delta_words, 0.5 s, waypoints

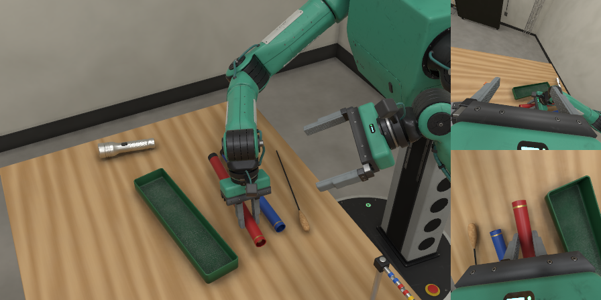R 24 990 881, 7 97 -22, -94 -1 -35, 27. L 142 640 717, -89 45 4, -9 -25 96, 110. Camera 1843, -2 65 76, 100 3 0

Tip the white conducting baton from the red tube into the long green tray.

R left 48 up 24 near 1 tipnear 3 ccw 6 tipleft 15 close 27 L right 0 tipaway 0
